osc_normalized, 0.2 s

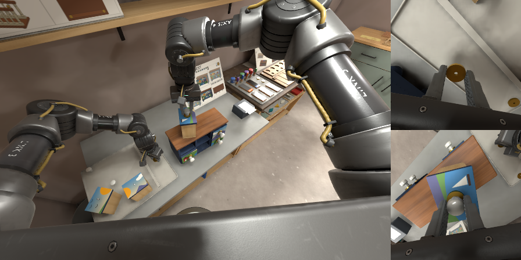R 539 -1 369, 0 0 -100, -7 100 0, 26. L 461 194 84, 1 0 -100, 43 90 0, 31. Base. Camera 123 -6 796, 59 -5 -81, -8 -100 0

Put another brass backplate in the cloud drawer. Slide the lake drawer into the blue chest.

[0.005, -0.002, 0.000, -0.003, -0.002, -0.687, 1.00, -0.180, 0.085, 0.241, 0.000, 0.005, 0.383, 1.00, 0.000, 0.000, 0.000]
